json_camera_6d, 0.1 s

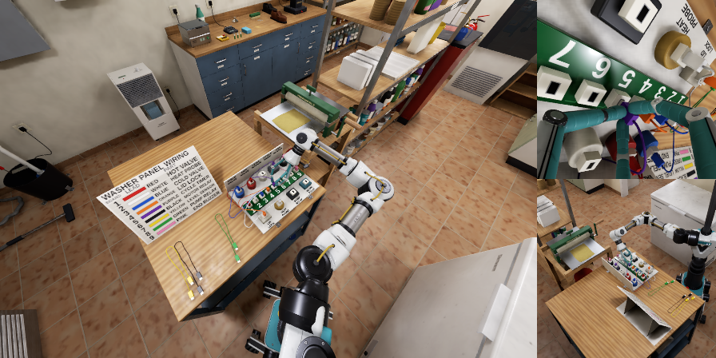R 35 20 991, -51 74 44, -56 11 -82, 7, tips 0 -7 199, 11 2 198, -12 1 199. Base. Head -71 56. Camera 901, 0 -56 -83
{"arm": {"position": [0.035, 0.020, 0.991], "rotation": [0.661, 0.659, -0.359, -0.556, 0.107, -0.825], "gripper": 0.007, "thumb": [0.000, -0.007, 0.199], "index": [0.011, 0.002, 0.198], "middle": [-0.012, 0.001, 0.199]}, "base": [0.000, 0.000, 0.000], "head": [-1.246, 0.975]}

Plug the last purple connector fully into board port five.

{"arm": {"position": [0.036, 0.022, 0.993], "rotation": [0.661, 0.658, -0.360, -0.556, 0.108, -0.824], "gripper": 0.006, "thumb": [0.000, -0.003, 0.198], "index": [-0.012, -0.005, 0.189], "middle": [0.011, -0.004, 0.190]}, "base": [0.000, 0.000, 0.000], "head": [-1.246, 0.975]}
